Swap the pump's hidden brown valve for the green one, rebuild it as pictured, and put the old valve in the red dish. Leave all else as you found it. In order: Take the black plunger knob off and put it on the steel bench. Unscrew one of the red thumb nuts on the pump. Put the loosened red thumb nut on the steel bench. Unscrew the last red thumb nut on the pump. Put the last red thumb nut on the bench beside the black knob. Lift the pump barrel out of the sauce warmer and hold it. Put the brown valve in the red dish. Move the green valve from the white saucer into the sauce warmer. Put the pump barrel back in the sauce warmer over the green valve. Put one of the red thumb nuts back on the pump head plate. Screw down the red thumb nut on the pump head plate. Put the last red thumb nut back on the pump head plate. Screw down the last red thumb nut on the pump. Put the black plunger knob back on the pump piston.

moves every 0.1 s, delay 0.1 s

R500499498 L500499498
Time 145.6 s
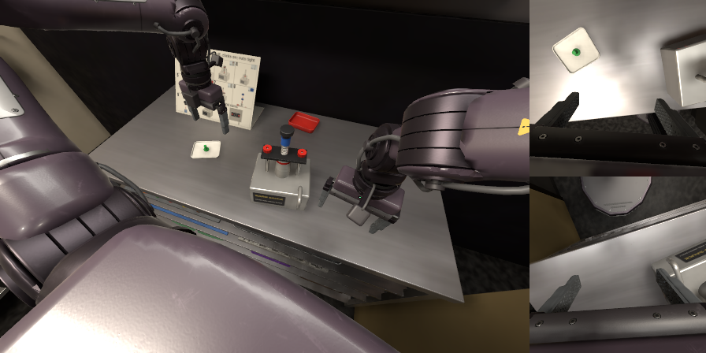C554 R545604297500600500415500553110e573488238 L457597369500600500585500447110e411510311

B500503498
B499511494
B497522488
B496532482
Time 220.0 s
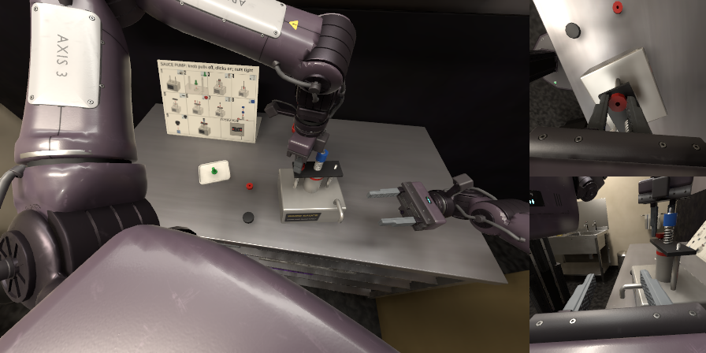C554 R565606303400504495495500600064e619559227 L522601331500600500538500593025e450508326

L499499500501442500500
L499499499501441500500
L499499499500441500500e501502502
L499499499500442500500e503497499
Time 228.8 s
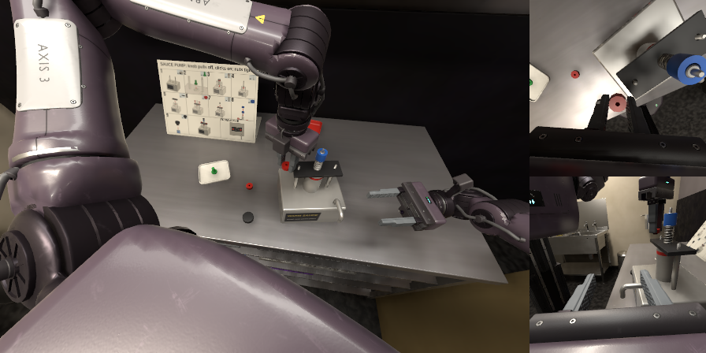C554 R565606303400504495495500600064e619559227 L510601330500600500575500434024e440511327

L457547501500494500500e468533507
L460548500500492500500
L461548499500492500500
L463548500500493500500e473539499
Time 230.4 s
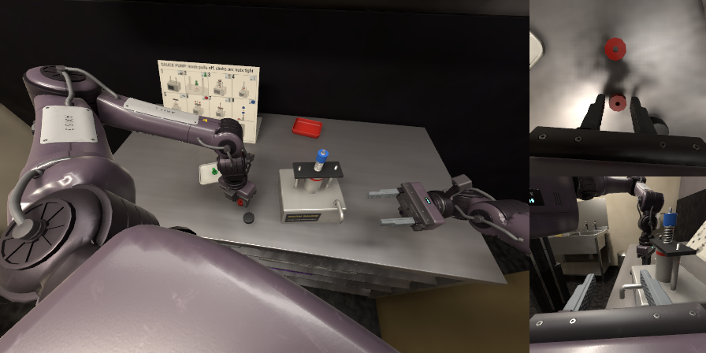C554 R566607303400504495495500600064e619559227 L477651331500600500586500448036e411549327

hold
R496501507 L500488499
R493502517 L500478499500501500494
R490504529500501500500 L501477500501510498500
R488507540 L501480500502521497500
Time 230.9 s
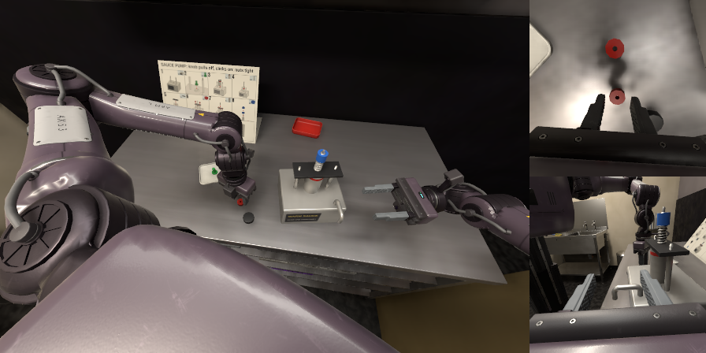C554 R564608309400504495495500600064e618561231 L477645331500600501584500446036e409548326

R484508546500501500500 L502481502504535496500
R481508545 L505480505507547495500
R475506533500501500500 L507480507509552496500
R472503519500502500500 L509481508511553497500
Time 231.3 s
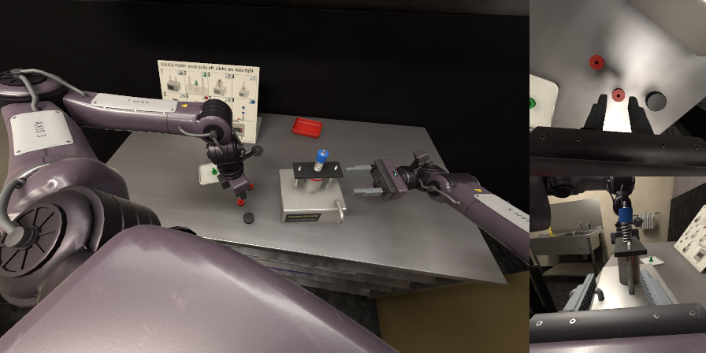C554 R557611328400504496496500600064e607568247 L479636333509599506540502408030e403548320

R476501507 L511482509512553497500
R482500500 L512483511514553498500
R491500498 L512484513515552499500
L513485514517551500500
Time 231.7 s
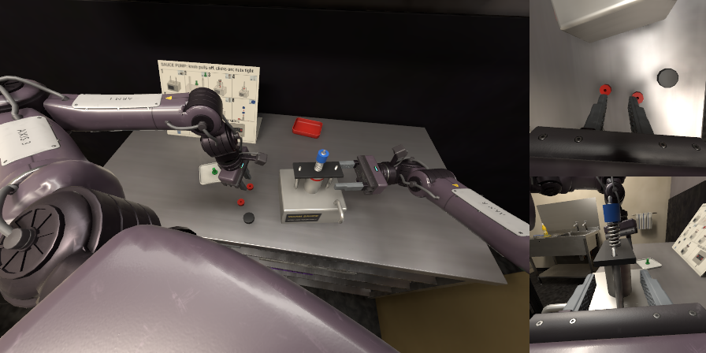C554 R547612332400504497497500600064e604570252 L484629338521597513461520410030e399549316

L513486514519551501500
L513487513520551502500
L513487513521550503500
L513486513523549504500
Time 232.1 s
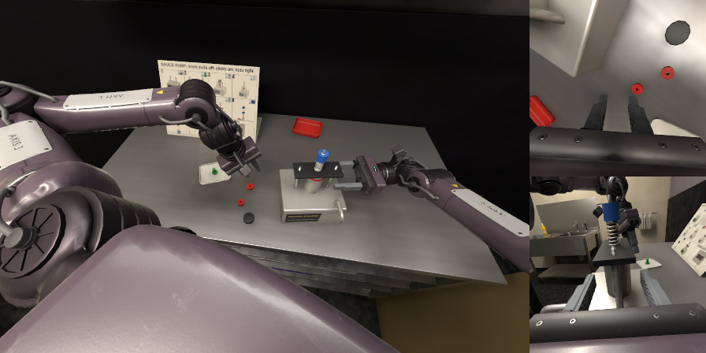C554 R547612332400504498498500600064e604571252 L489623345532593520411536472030e396549313

L513485513525549504500
R500499498 L513485513525548505500
L512486513526545506500
L512486512526542506500
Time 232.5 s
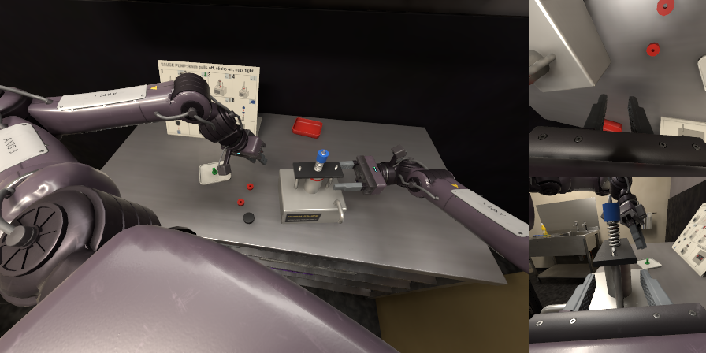C554 R547612332400504498498500600064e604570252 L495617351542587526418525551030e395550312

L509488508521532505500
L505491504515521504500
L502495501508511502500
hold
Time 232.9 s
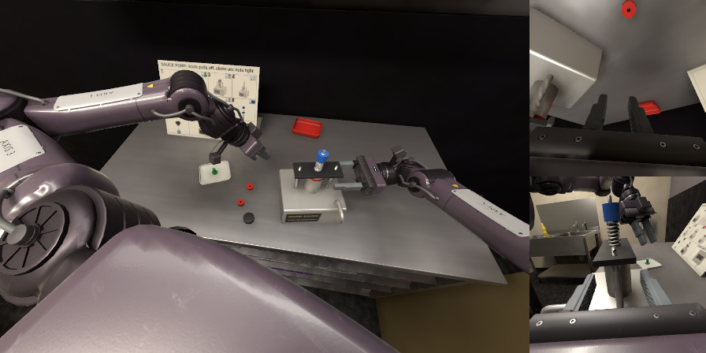C554 R547612332400504498498500600064e604570252 L498612355548582530447500584030e394550311

hold
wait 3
R501499497 L501500498
hold
R501499498 L501499498
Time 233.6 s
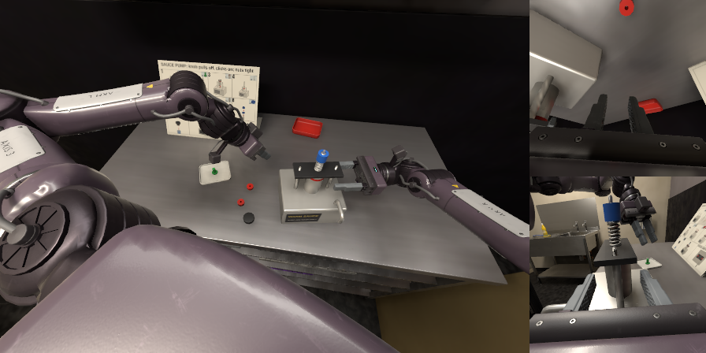C554 R547612332400504498498500600064e604570251 L499613355549582530447500585030e394551310

hold
hold
R492499498
R485500498
R481500498
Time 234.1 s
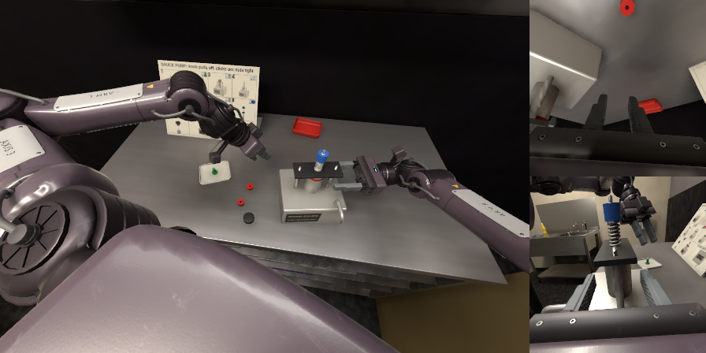C554 R546612332400504498498500600064e604570251 L499613355549582530447500585030e394550311

R480500498
R482500498
R484500498
R486499498501500500500
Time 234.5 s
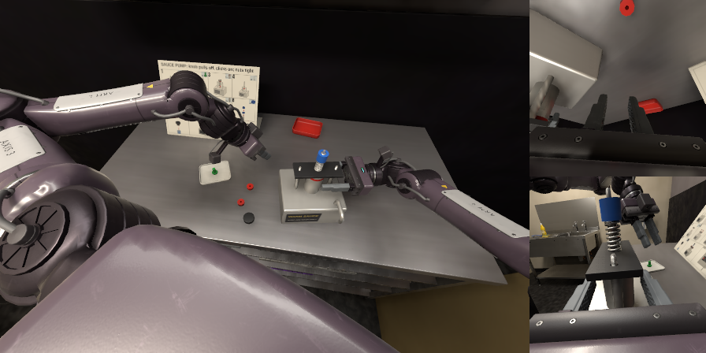C554 R537613332400504497497500600064e603571252 L499612355549582530447500585030e394550311

R488499497
R493499498
hold
hold
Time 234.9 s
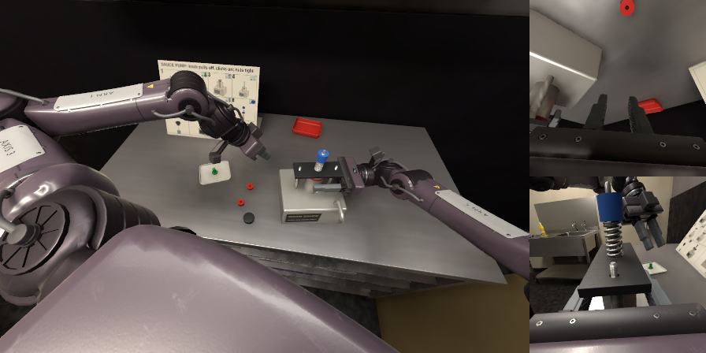C554 R532613331400504497497500600064e603572252 L499612355549582530447500585030e394550311

R500500498500500500466
hold
R500499498
hold
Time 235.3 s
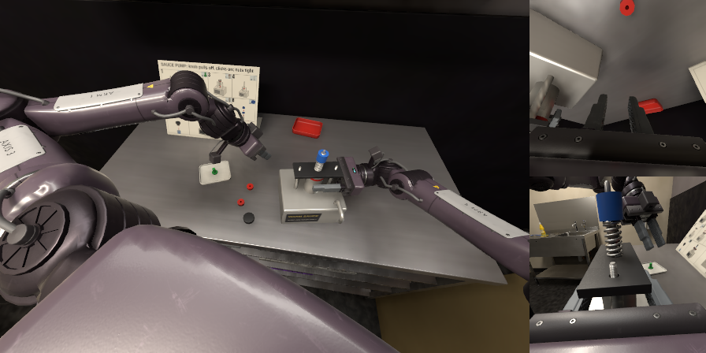C554 R532613331400504497497500600064e603572252 L499612355549582530447500585030e394550311

hold
hold
hold
hold
R501492498
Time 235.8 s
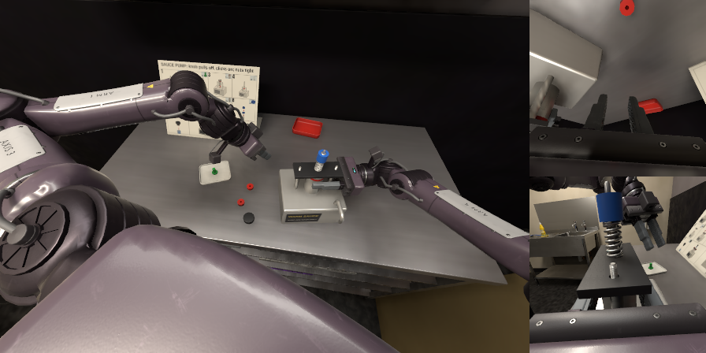C554 R532613331400504497497500600048e603572252 L499612355549582530447500585030e394550311

R501484498
R500478499
R500476498
R500476498
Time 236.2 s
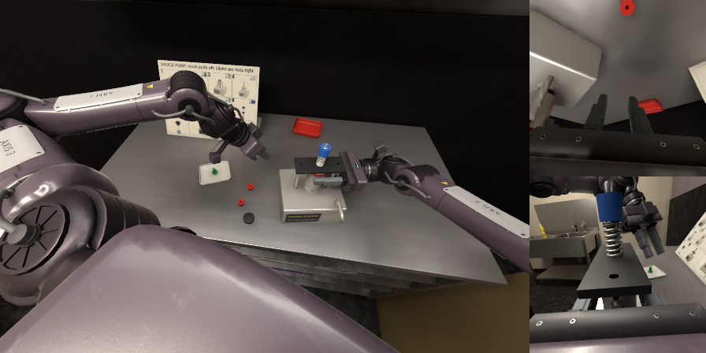C554 R532606331400504498498500600048e605569251 L499612355549582530447500585030e394550310

R500476498
R501476498500500501500
R502474497 L501499498
R508469491 L508496495
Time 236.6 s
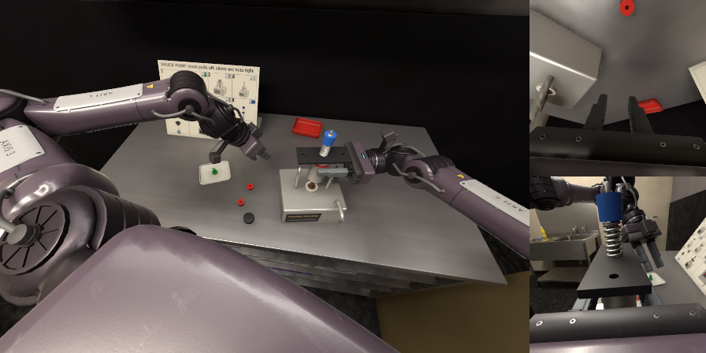C554 R532596331400503498498500600048e607566249 L499612355549582530447500585030e394550310

R516466483 L517493492
R528471478 L529490487
R538479477 L538487484500499500500
R544486479 L540487483499490501500
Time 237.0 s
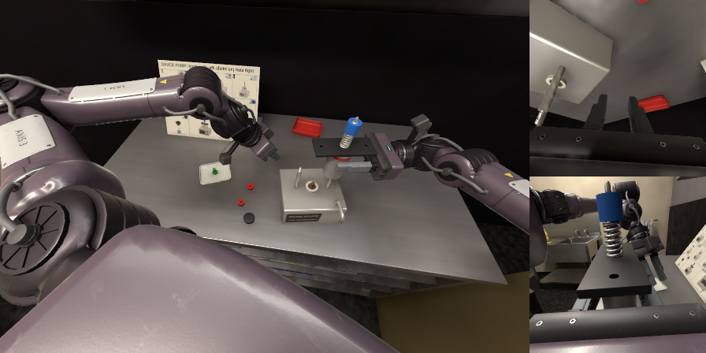C554 R541584324400504498498500600048e614560241 L508609351549582530447500585030e400548316

R545491480 L539488483498479503500e565474542
R542494482 L538490480498474503500e581468538
R538495484 L537492478499472502500
R532496487 L533496475500471500500e594469513
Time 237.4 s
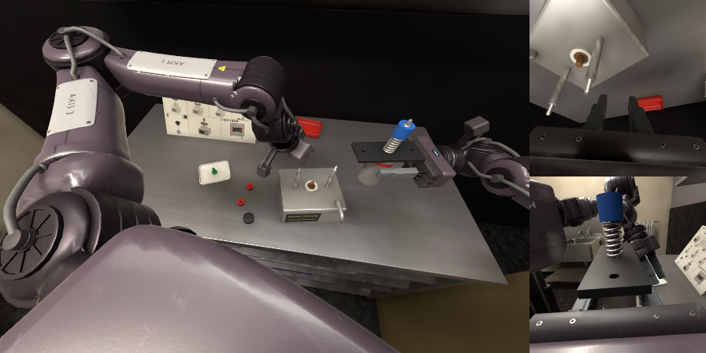C554 R560580317400503498498500600048e618555231 L525605344535584541424500565030e426537333

R524497490 L527501473501471500500e593463496
R513498493 L516508476502472500500e583463482
R504498496 L504514483503474499500e565472477
L498516491503481498500e543483480
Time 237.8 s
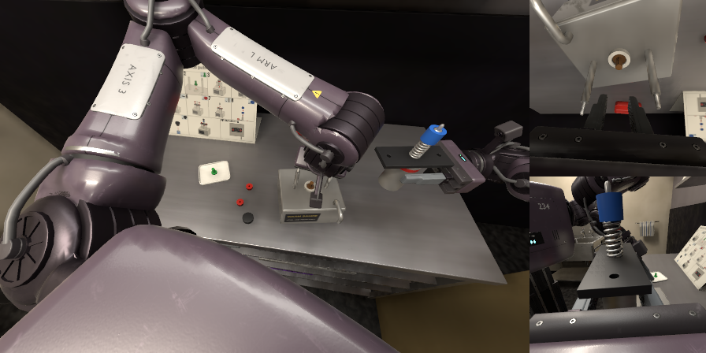C554 R569580313400503498498500600048e619554227 L535607334514583554404499527030e464522333

L497516497e524491487
L497512500500498500500e510495494
hold
hold
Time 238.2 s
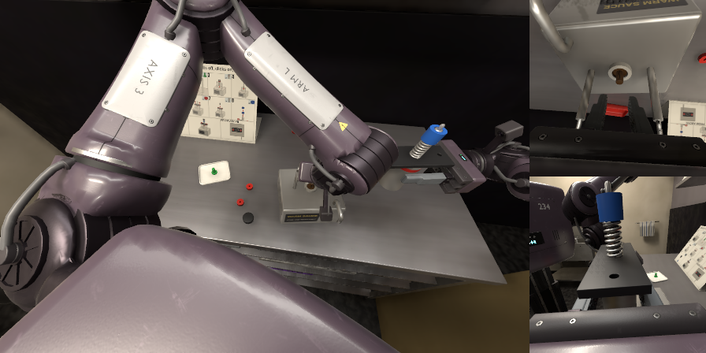C554 R569579313400503497497500600048e619553227 L534613333508582557401500515030e477516326

L499499498
hold
hold
hold
R496499500 L497500500
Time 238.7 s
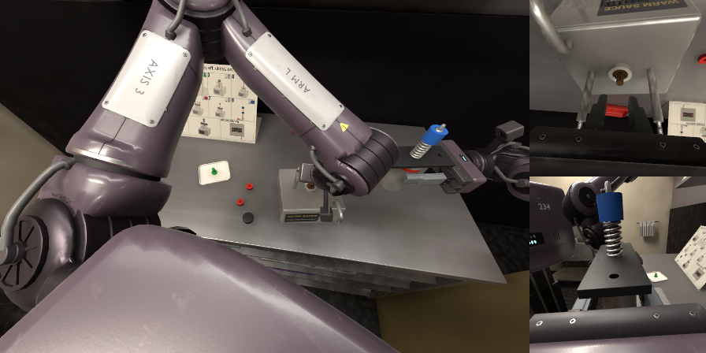C554 R569579313400503498498500600048e619553227 L535613333508582557401499515030e478516326

R496499501 L496500500
hold
L498499500
hold
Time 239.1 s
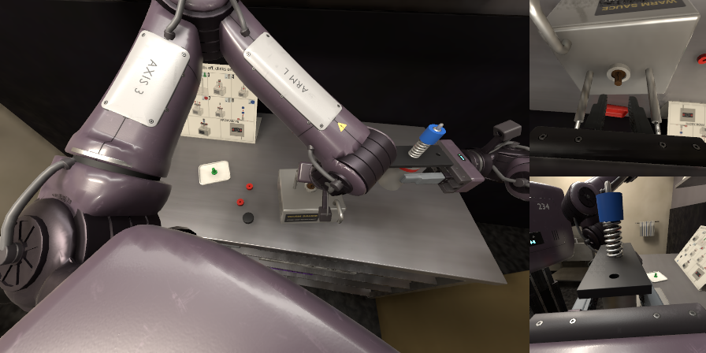C554 R568580314400503497497500600048e619554227 L534613333508582557401499515030e477517326

hold
L500505499e504499498
L500511499500500499500e509496494
L500514499e511495492
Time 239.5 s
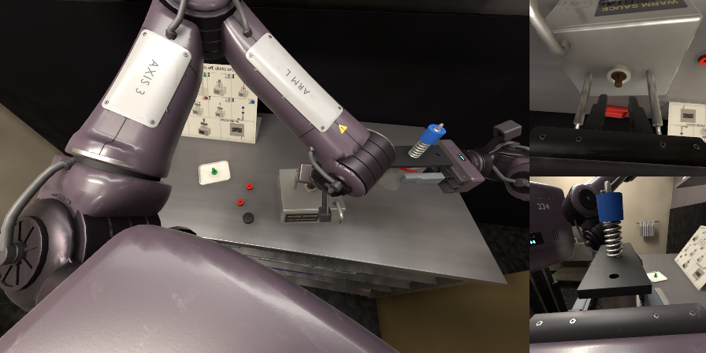C554 R568580314400503498498500600048e619554227 L534615333508582557401500515030e478516326

L500514499e512496492
L499513499e510501495
R498498499 L499511499e507505499
L498507499
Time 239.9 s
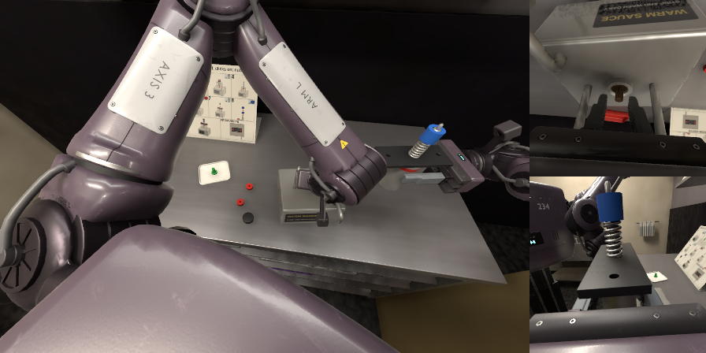C554 R568580314400503498498500600048e619554228 L534621333508582557401500515030e483514322

L498502500
hold
L498499499500500500470
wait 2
L499500500
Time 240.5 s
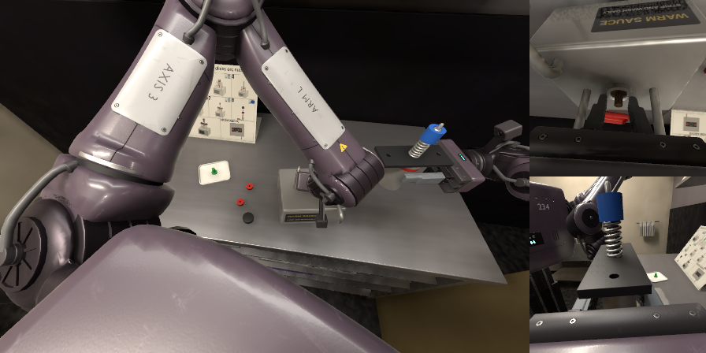C554 R568579314400503498498500600048e619554227 L534623333509582557401500515030e484515323

hold
hold
L499499499
L499493499
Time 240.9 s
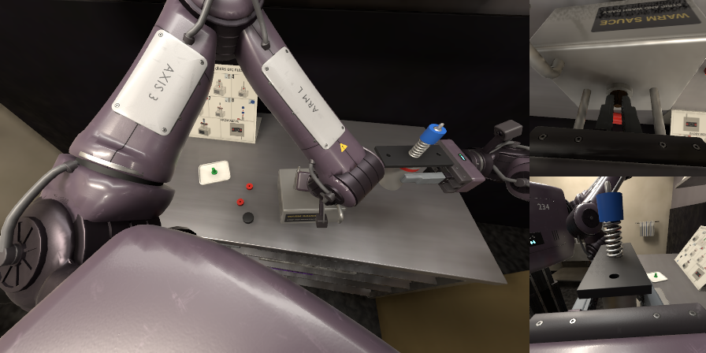C554 R568579314400503498498500600048e619554227 L535623333509582557401500515011e484515323

L499486500
L499482499
L498483499
L498489499
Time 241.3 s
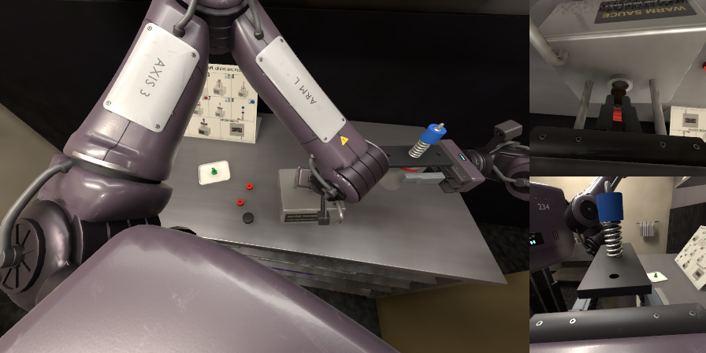C554 R568579314400503497497500600048e619554227 L535618333509582557401500515011e481513322

hold
hold
hold
L498494492
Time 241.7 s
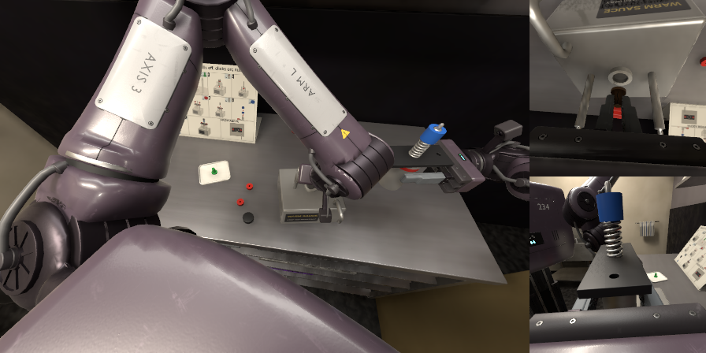C554 R568579314400503498498500600048e619554227 L535615333509582557401500515011e480511322

L499487484501501499500e505487488
L499482486502503499500e501479483
L498480496503505499500e492482489
L496483518503505498500e478490502
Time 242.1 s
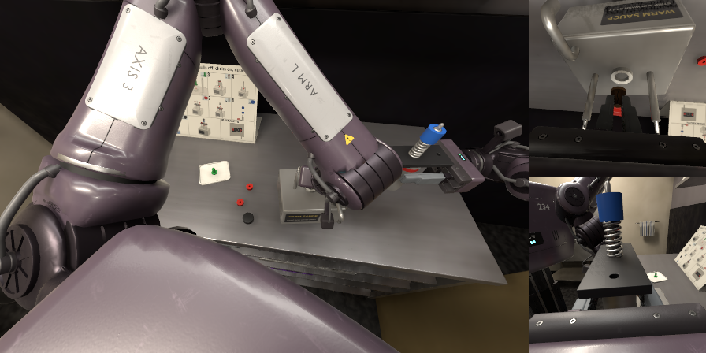C554 R568579313400503497497500600048e619554227 L535610328511581558401501517011e481506317

L496488540503505497500e467502516
L498494554504506497500e465511522
L501499561505507498500e465520525
L504502561505507497500e463535530
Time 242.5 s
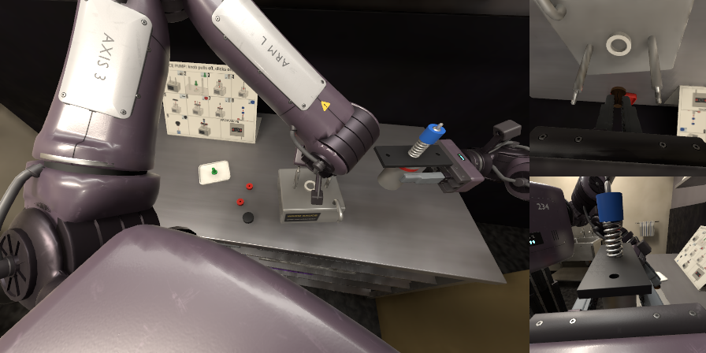C554 R568579314400503498498500600048e619554228 L534605344518577561403503525011e468505322

L505505560506508497500e461547532
L505508561507508497500e467544524
L506511561507507497500e475538516
L507514559506507497500e483536512
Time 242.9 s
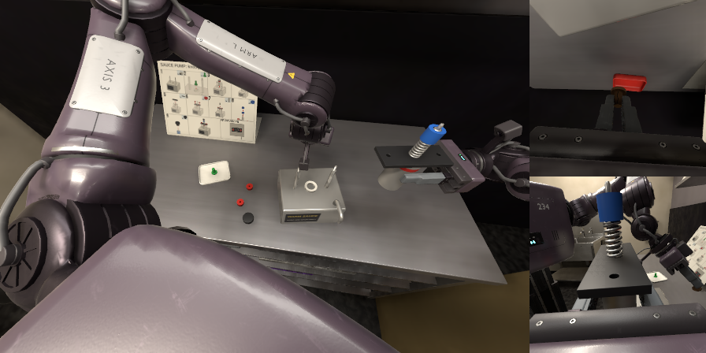C554 R568579313400503498498500600048e619554227 L537608371528571564407503537011e452521333

L508517558506507497500e491534510
L510518557506507497500e499536509
L511520557506507497500e508531506
L511522556507507497500e519528505
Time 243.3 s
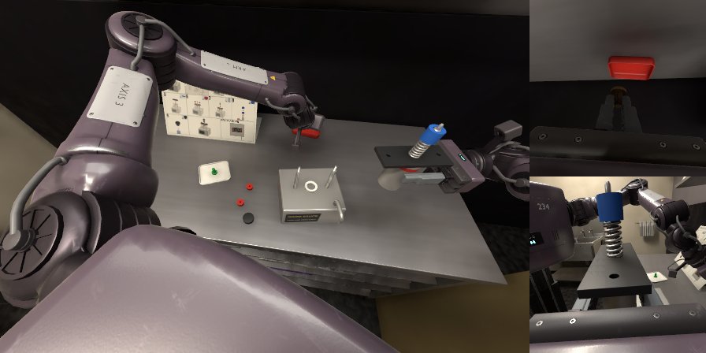C554 R568579313400503498498500600048e620554227 L541616398536565567411503546011e447536338

L513522553507507497500e524534504
L511527544506506497500e525539501
L509530534506506497500
L507526519505505497500
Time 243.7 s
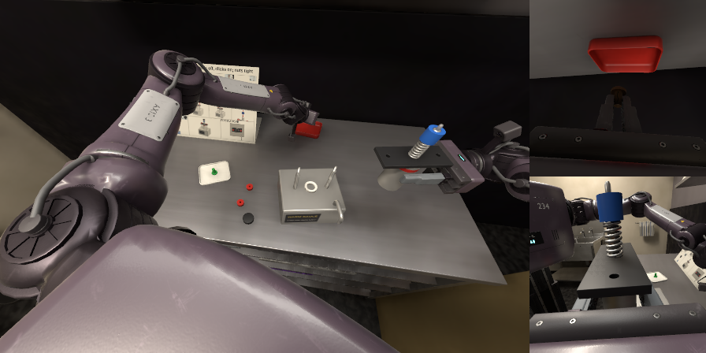C554 R568580313400503498498500600048e619554227 L545627422545558569416501554011e455550339

L504519505503503498500
L501510498
hold
L501499497
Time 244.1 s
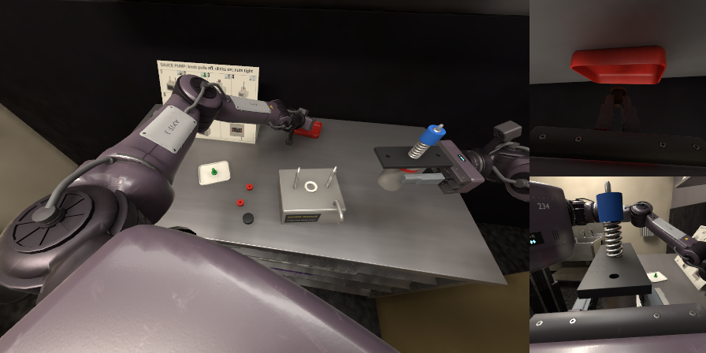C554 R568580313400503498498500600048e619553226 L547636427549553569418500558011e460559338

hold
hold
hold
hold
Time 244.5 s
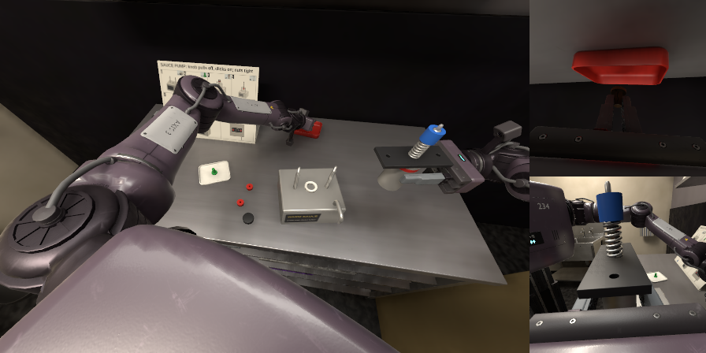C554 R568580313400503498498500600048e619554227 L547637427549553569419500558011e461559338

L500498498
L500498498
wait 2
L499506498
L499513498
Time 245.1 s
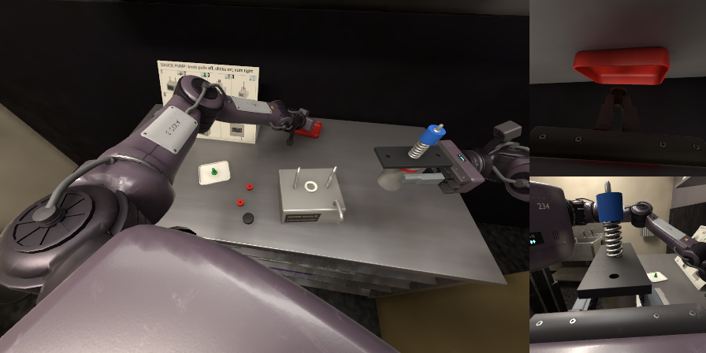C554 R568580313400503498498500600048e619554227 L547636427549553569419500558011e461559338

L499516499
L499514499
L499512498
L498510498500500500520
